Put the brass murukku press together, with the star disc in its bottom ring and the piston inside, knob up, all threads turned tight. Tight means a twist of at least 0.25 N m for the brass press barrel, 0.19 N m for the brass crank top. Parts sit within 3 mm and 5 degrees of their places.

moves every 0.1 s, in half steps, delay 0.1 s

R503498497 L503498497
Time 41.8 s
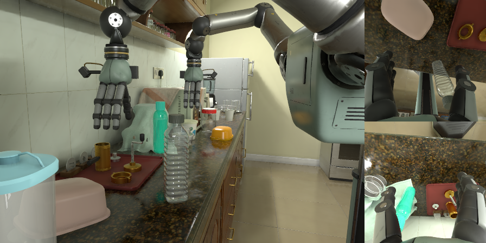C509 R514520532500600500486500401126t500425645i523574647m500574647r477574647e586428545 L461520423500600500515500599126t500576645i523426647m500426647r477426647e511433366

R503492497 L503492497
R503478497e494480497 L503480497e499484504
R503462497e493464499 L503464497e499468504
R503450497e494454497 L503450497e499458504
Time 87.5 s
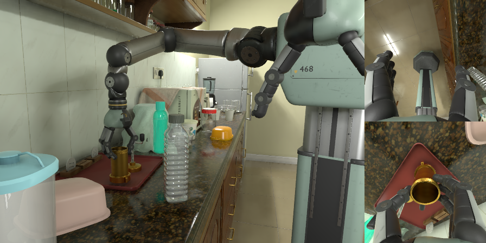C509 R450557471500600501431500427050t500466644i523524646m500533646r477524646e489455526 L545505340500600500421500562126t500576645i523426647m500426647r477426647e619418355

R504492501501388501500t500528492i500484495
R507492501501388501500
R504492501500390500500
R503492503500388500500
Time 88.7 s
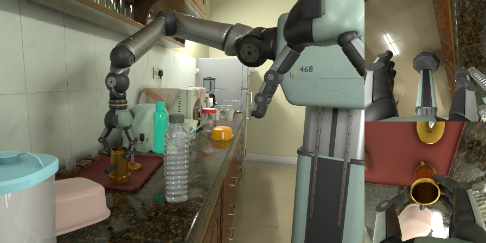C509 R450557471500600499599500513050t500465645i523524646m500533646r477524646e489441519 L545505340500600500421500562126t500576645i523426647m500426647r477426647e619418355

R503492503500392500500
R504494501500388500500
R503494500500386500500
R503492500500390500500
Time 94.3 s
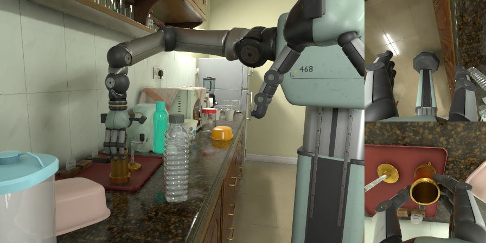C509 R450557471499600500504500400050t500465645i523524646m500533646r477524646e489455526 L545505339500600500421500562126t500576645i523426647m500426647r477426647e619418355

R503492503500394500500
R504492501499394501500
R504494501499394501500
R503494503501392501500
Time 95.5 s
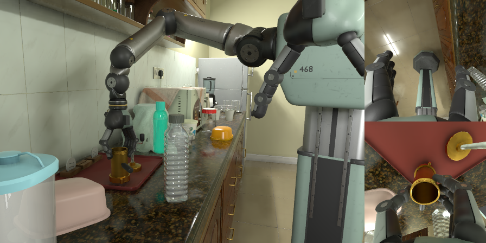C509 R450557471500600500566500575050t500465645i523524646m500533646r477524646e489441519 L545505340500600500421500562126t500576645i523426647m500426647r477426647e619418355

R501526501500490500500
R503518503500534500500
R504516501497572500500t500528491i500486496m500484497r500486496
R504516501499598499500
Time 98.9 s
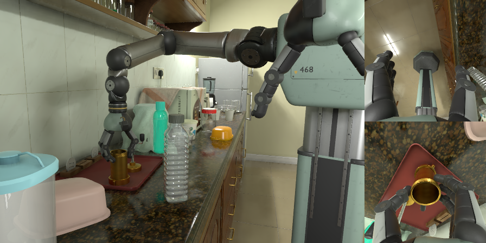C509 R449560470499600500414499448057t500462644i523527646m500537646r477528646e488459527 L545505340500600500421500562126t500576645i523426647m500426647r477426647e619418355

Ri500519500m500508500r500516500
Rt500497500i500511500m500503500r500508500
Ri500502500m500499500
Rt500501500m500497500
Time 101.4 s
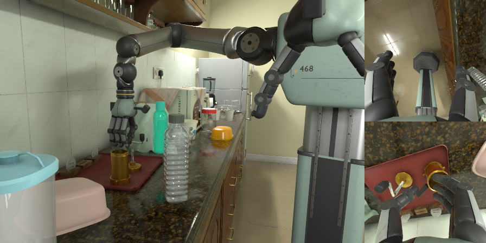C509 R454549478499600498466498406026t500480643i523523646m500523646r477522645e495450536 L545505340500600500421500562126t500576645i523426647m500426647r477426647e619418355

R518482531497434500500i500502501m500502501r500503501
R525476543494406500500i500501500
R529474547496396499500
R529476547496394499500
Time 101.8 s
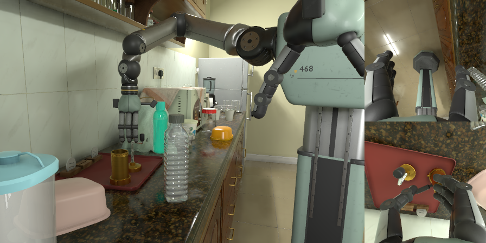C509 R457545485500600496518496402033t500474645i523525647m500525647r477525646e500439538 L545505340500600500421500562126t500576645i523426647m500426647r477426647e619418355

R527478548497394497500
R524478545497400497500
R522480538497414497500
R518486528499436499500e512468484
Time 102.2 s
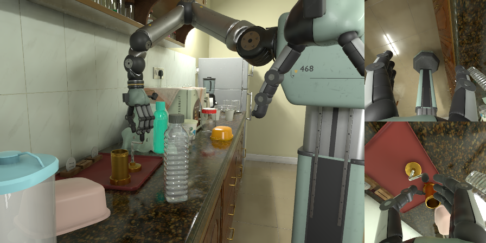C509 R463541495505600496581493441034t500474645i523525647m500525647r477525646e508427538 L545505340500600500421500562126t500576645i523426647m500426647r477426647e619418355

R510492515500466500500
hold
hold
hold
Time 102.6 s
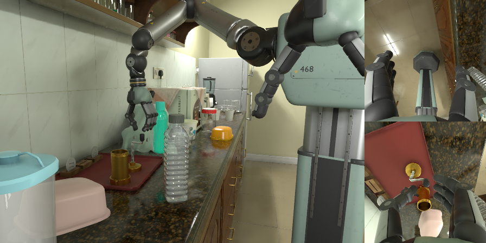C509 R464540498507600497592493461034t500474645i523525647m500525647r477525646e510422537 L545505339500600500421500562126t500576645i523426647m500426647r477426647e619418355

hold
R504508496501500499500
R505520491504500498500
R504528493
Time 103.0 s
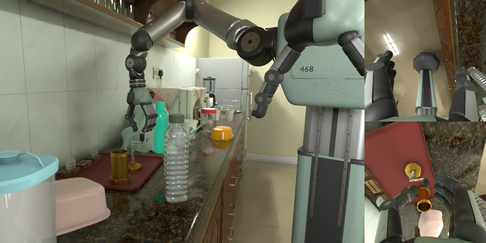C509 R464541497507600498592492461034t500474645i523525647m500525647r477525646e509423536 L545505340500600500421500562126t500576645i523426647m500426647r477426647e619418355

R501528496t500501500i500498500m500498500r500499500
R501524501500500500500t500504500i500495500m500495500r500496500
R504516501i500495500m500495500
R504506501t500504500i500495500m500495500r500496500
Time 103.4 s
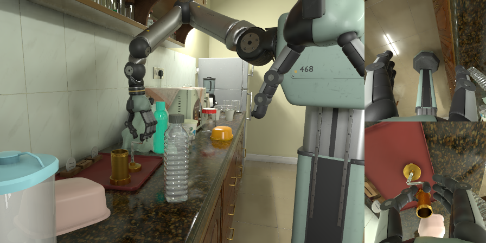C509 R464548496508600499592492461028t500476645i523522647m500522647r477522646e505427535 L545505340500600500421500562126t500576645i523426647m500426647r477426647e619418355

Rt500504501i500494500m500495500r500496501
Rt500504501i500494500m500495500r500496501
Rt500504500i500494500m500494500r500495500
Rt500506500i500494500m500499500r500494500
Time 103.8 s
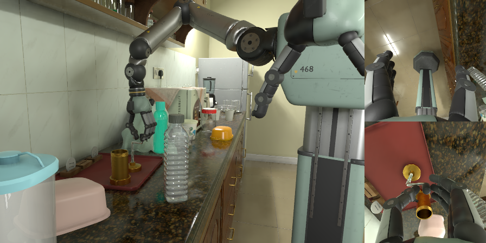C509 R464548496508600499592492461020t500480645i523515647m500517647r477518647e505428535 L545505339500600500421500562126t500576645i523426647m500426647r477426647e619418355

Rt500506500i500494500r500494500
Rt500505500i500494500r500494500
Rt500506500i500494500r500494500
R503498500t500503500i500494500r500494500
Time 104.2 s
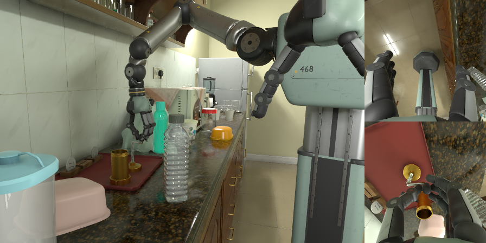C509 R464548496508600499592492461016t500486645i523508647m500519648r477511647e505428535 L545505340500600500421500562126t500576645i523426647m500426647r477426647e619418355

Rt500500499m500499499r500494499
Rt500506497i500497498m500495498r500497498
Rt500516492i500493496m500489496r500494496
Rt500525487i500489494m500485495r500490495
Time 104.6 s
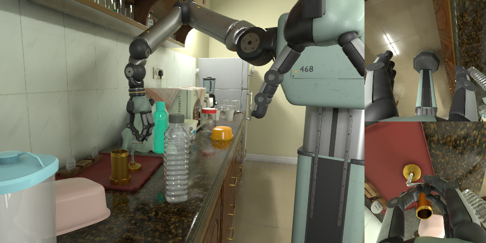C509 R464548496508600499592492461013t500488644i523503645m500519647r477505645e505428535 L545505340500600500421500562126t500576645i523426647m500426647r477426647e619418355

Rt500525486i500490495m500482494r500490495
Rt500522488m500480493
Rt500519489m500476491
Rt500518490m500474490
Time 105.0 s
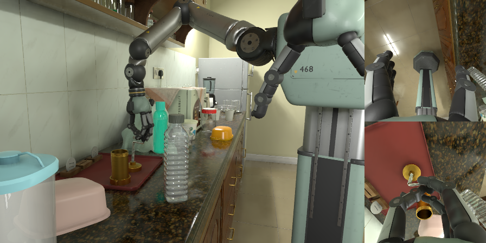C509 R464548496508600498592492461011t500494642i523493641m500522648r477496640e505428535 L545505340500600500421500562126t500576645i523426647m500426647r477426647e619418355

Rr500499500
hold
hold
hold
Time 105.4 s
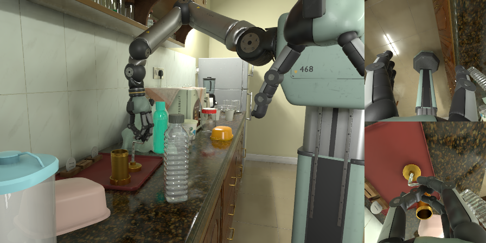C509 R464548496508600498592492461011t500494643i523493640m500522648r477495640e505428535 L545505340500600500421500562126t500576645i523426647m500426647r477426647e619418355

R503478500500484500500
R503458500500462500500
R503438500500434500500
R503424497499412499500
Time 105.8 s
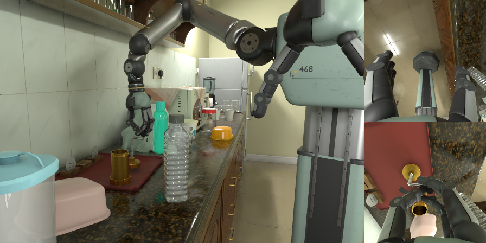C509 R464541496509600501599492488011t500494643i523493640m500522648r477495640e507422533 L545505340500600500421500562126t500576645i523426647m500426647r477426647e619418355

R501416496499402499500
R501414496500398500500
R500416494501398499500t500517491i500499500m500473489e524464484
R498416493500396497500e517492511
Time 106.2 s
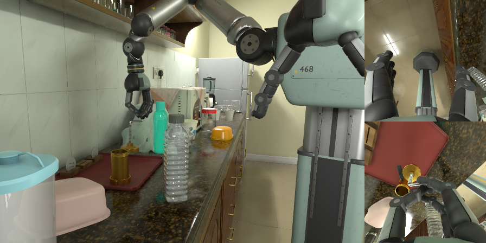C509 R464523495507600507580490559011t500494643i523493640m500522648r477495640e514410527 L545505339500600500421500562126t500576645i523426647m500426647r477426647e619418355

R494418492500396497500e512500514
R488422489500398497500e507496504
R480430475501396499500e502484480
R471450464501398499500e489490471
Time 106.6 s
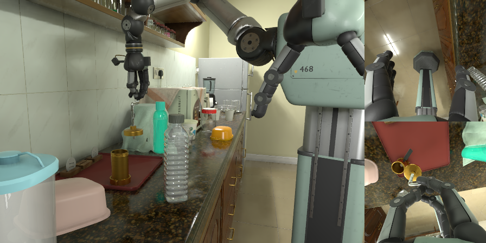C509 R461508493502599510524490597011t500493643i523492640m500522648r477495640e517409529 L545505340500600500421500562126t500576645i523426647m500426647r477426647e619418355

R462486456501398499500e474500467
R458522457500400500500
R473540474500414500500
R488542489500430500500
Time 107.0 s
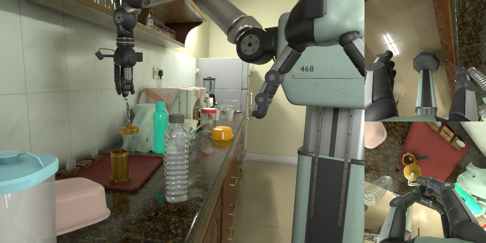C509 R452508484495599510451488587011t500493643i523492640m500522648r477495640e513408522 L545505339500600500421500562126t500576645i523426647m500426647r477426647e619418355

R500526497499460501500
R506506500
hold
hold
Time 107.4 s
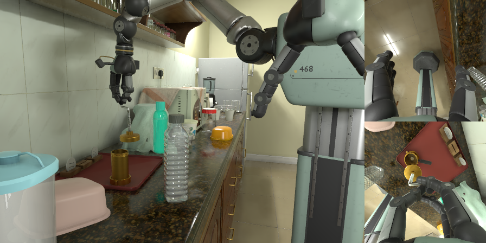C509 R451513483492599509432488572011t500493643i523492640m500522648r477495640e511409521 L545505340500600500421500562126t500576645i523426647m500426647r477426647e619418355

R494498492499494499500
R487502485499488499500t500517491m500472489r500499500
R480504478499484499500
R477504472499480499500
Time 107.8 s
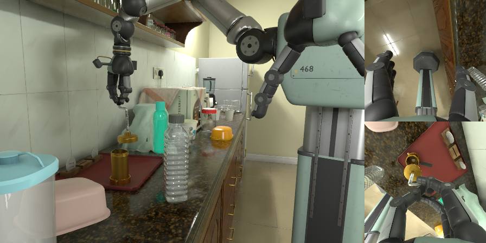C509 R449514481492599508427489568011t500493644i523492640m500522648r477494640e509409520 L545505340500600500421500562126t500576645i523426647m500426647r477426647e619418355

R477510472497478500500
R481516476499480501500
R490522485500486500500
R498524496
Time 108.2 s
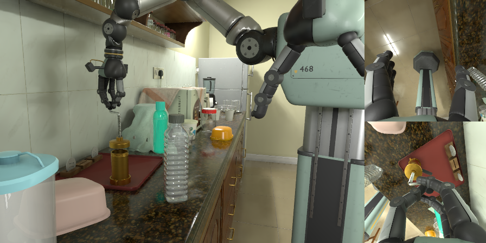C509 R443518475492599506417490555011t500493644i523492640m500522648r477494640e504412513 L545505339500600500421500562126t500576645i523426647m500426647r477426647e619418355

R503522500
R504516501
R504508501
R504504501
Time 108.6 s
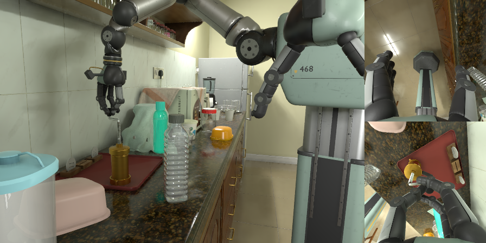C509 R443522475492600506417490555011t500493644i523492640m500522648r477494640e502413513 L545505340500600500421500562126t500576645i523426647m500426647r477426647e619418355

R504502501i500499500m500471488
R504502498
hold
hold
R513502507499538499500
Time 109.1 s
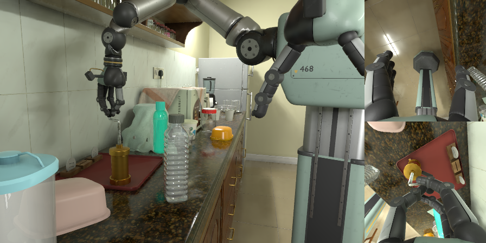C509 R443523475492599506417490555011t500493644i523491640m500522648r477494640e502414513 L545505340500600500421500562126t500576645i523426647m500426647r477426647e619418355

R520502514499576499500
R529502516500598500500
R533502512500608500500
R536502506500612500500
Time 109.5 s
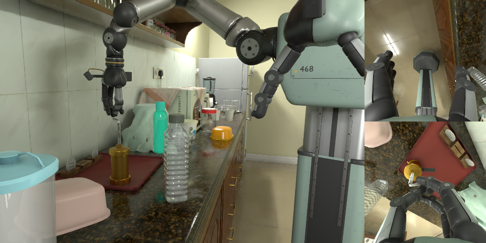C509 R446523478495599509451490587011t500494643i523491640m500522648r477494640e501416516 L545505340500600500421500562126t500576645i523426647m500426647r477426647e619418355

R537502499499612499500t500516492m500470487
R537502494499614499500
R532502487500612500500e492516503
R529502481501612499500e492514500
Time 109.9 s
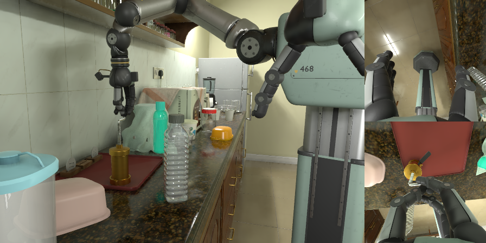C509 R453523478503600509532490594011t500494643i523491640m500523648r477494640e500422521 L545505340500600500421500562126t500576645i523426647m500426647r477426647e619418355

R526502475500614500500e493510499
R519502471500614500500e493512502
R512502470499612499500e490520504
R505502469499612499500e492516503
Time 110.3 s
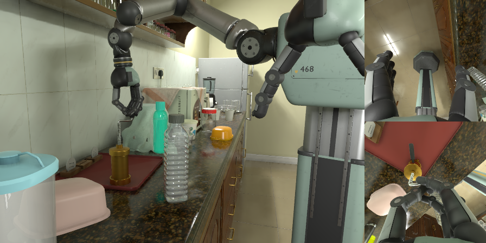C509 R459523472510599503595490529011t500494644i523491640m500523648r477494640e499425522 L545505339500600500421500562126t500576645i523426647m500426647r477426647e619418355

R499502469500612500500e490520504
R494502469501614501500t500515493m500469486r500499500
R487502473501612501500e485532507
R483502478500614500500e492516500
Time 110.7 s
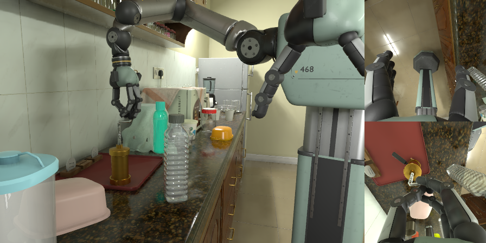C509 R457523465509599495585490448011t500494644i523491640m500522648r477493640e496430524 L545505339500600500421500562126t500576645i523426647m500426647r477426647e619418355

R477502484500614500500e493514499
R474502489500612500500e489524503
R472502495500614500500e487526502
R472504501501612501500e494506494
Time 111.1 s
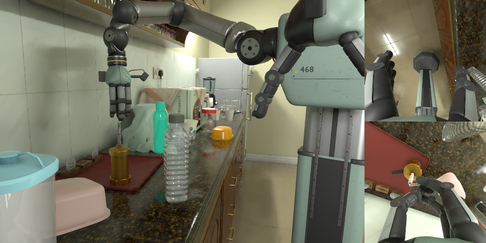C509 R451523461502599490518490402011t500494644i523491640m500522648r477493640e495434525 L545505339500600500421500562126t500576645i523426647m500426647r477426647e619418355

R473504508501612501500e496502493
R475502515500612500500e497500494
R478504520500612500500e498496493
R484504526500614500500e498492490
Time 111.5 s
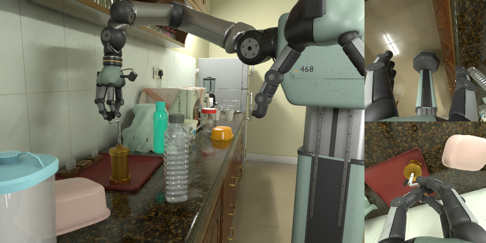C509 R445523462495599491447490416011t500494644i523491640m500522648r477493640e495433525 L545505340500600500421500562126t500576645i523426647m500426647r477426647e619418355

R488504530500612500500e498492490
R495504531501604499500e496500493
R501502528503588500500
R503504517501554501500
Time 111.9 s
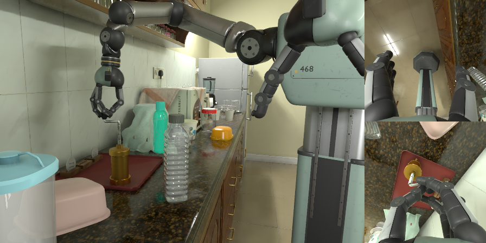C509 R441523468491600497402490480011t500494644i523491640m500522648r477493640e495432525 L545505340500600500421500562126t500576645i523426647m500426647r477426647e619418355

R506504506500520500500
hold
Ri500499500m500468486
Rt500511495m500480493
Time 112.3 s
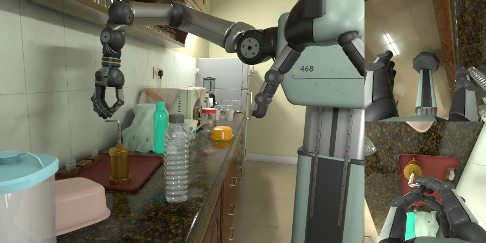C509 R441523470490599500401490504012t500494644i523491640m500523648r477493640e495433525 L545505340500600500421500562126t500576645i523426647m500426647r477426647e619418355

Rt500504498m500491498
R504502501t500499500i500501500m500500501
Ri500502500m500500499r500501500
R503498503t500499500m500500499r500502500
R504492501t500499500i500502500m500500499e501488490
R504486501t500497500i500504501m500502500r500504501e504480487
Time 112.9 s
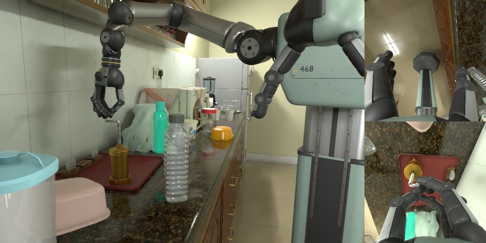C509 R441523470490600500401490504016t500492644i523492640m500525648r477494640e495432525 L545505340500600500421500562126t500576645i523426647m500426647r477426647e619418355

R504482501t500491500i500512503m500505500r500512503e507478490
R504478501t500488500i500521504m500507499r500518504e505478489
R504478501t500487500m500508499r500522504e504482490
R504476501t500487500i500522503m500509499r500520503
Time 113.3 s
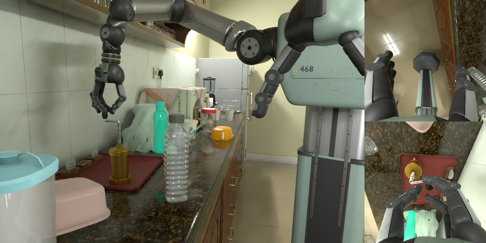C509 R441519470490600500401490504032t500482645i523509644m500531647r477511644e497428524 L545505339500600500421500562126t500576645i523426647m500426647r477426647e619418355

R503476503t500487500i500520502m500510499r500518502
R503478500t500487501i500518502m500511500r500516502
R503486500t500487500i500515501m500511500r500514501
R504494501t500487500i500513500m500512500r500513500
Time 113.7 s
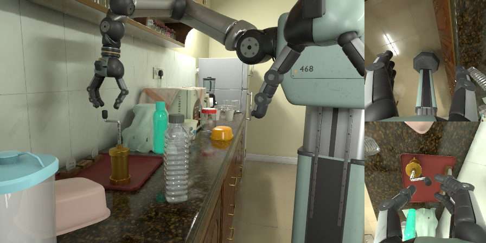C509 R441516470490600500401490504055t500469645i523529646m500542647r477529647e498426524 L545505340500600500421500562126t500576645i523426647m500426647r477426647e619418355

R504498501t500487500i500513500m500512500r500513500
Rt500487500i500513500m500512500r500513500
Rt500487500i500512500m500511500r500512500
Rt500488500i500512500m500511500r500512500
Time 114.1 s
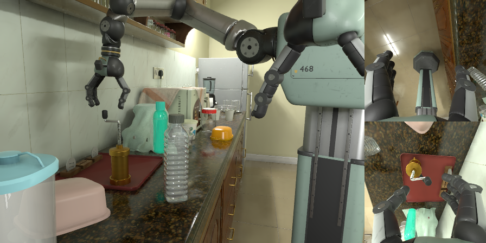C509 R441516470490600500401490504087t500453645i523546647m500558647r477546647e498426523 L545505340500600500421500562126t500576645i523426647m500426647r477426647e619418355

Rt500488500i500512500m500511500r500512500
Rt500487500i500512500m500512500r500512500
Rt500487500i500511500r500511500
Rt500489500i500511500r500511500
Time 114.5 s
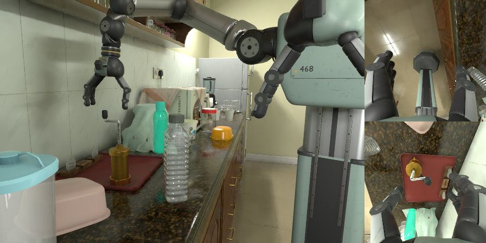C509 R441515470490600500401490504116t500439645i523560647m500573647r477561647e498426523 L545505340500600500421500562126t500576645i523426647m500426647r477426647e619418355

Rt500490500i500511500m500501500r500510500
Rt500489500i500510500r500510500
hold
hold
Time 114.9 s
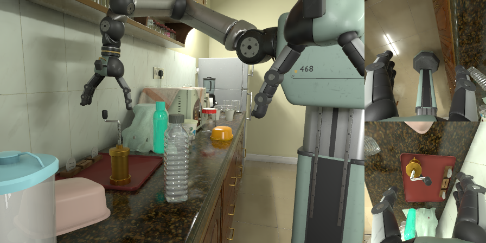C509 R441516470490600500401490504126t500426645i523574647m500574647r477574647e498426523 L545505340500600500421500562126t500576645i523426647m500426647r477426647e619418355

R508498500501466490500
R513498498502430480500
R514496497504408484500
R514498497503398494500
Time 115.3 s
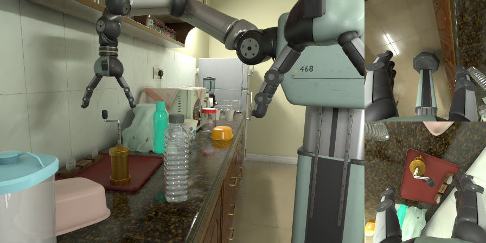C509 R443516470500600500408500460126t500425645i523574647m500574647r477574647e498422518 L545505340500600500421500562126t500576645i523426647m500426647r477426647e619418355

R513502498499398499500e511476483
R507508501497396500500
R503518503499396501500
R503530503500394500500
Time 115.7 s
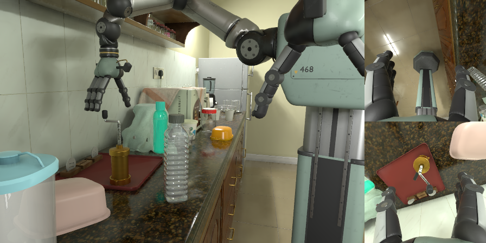C509 R444518470500600500463500407126t500425645i523574647m500574647r477574647e500418516 L545505340500600500421500562126t500576645i523426647m500426647r477426647e619418355

R503538500500392500500
R503542500500394500500e492494470
R503542500499396501500e494492469
R504540501499396501500
